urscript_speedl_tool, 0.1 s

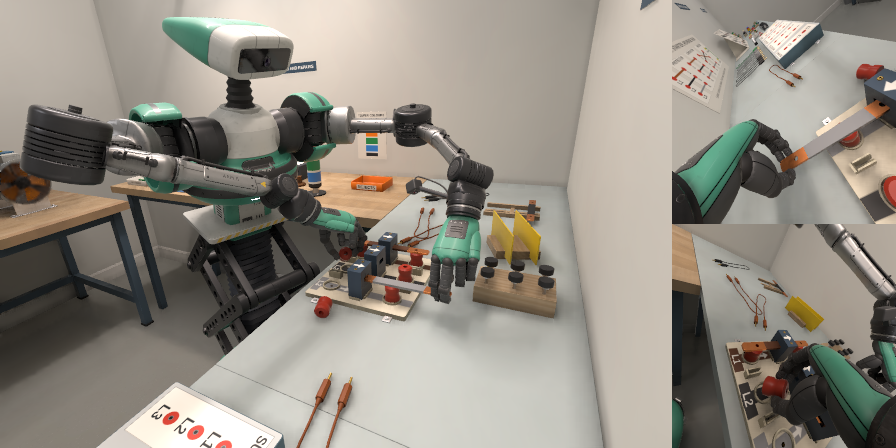R -1 352 741, 13 98 16, 95 -17 25, 23, tips 15 27 124, 24 65 125, 6 65 125, -10 41 57, -21 41 52. L 176 360 566, 1 100 0, 48 0 88, 16, tips 15 -32 124, 23 -62 125, 6 -62 125, -10 -42 56, -22 -41 51. Base. Camera 1216, -2 36 93, 100 6 0

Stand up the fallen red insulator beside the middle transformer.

speedl(in_tool([0.002, 0.004, -0.003, 0.10, -0.52, -1.08]), a=5) # right
rq_move(232) # right
set_thumb([0.000, 0.000, 0.000]) # right
set_index([0.000, 0.000, 0.000]) # right
set_middle([0.000, 0.000, 0.000]) # right
set_ring([0.000, 0.000, 0.000]) # right
set_little([0.000, 0.000, 0.000]) # right
speedl(in_tool([0.000, 0.000, 0.000, 0.00, 0.00, 0.00]), a=5) # left
rq_move(251) # left
set_thumb([0.000, 0.000, 0.000]) # left
set_index([0.000, 0.000, 0.000]) # left
set_middle([0.000, 0.000, 0.000]) # left
set_ring([0.000, 0.000, 0.000]) # left
set_little([0.000, 0.000, 0.000]) # left
set_base([0.000, 0.000, 0.00])
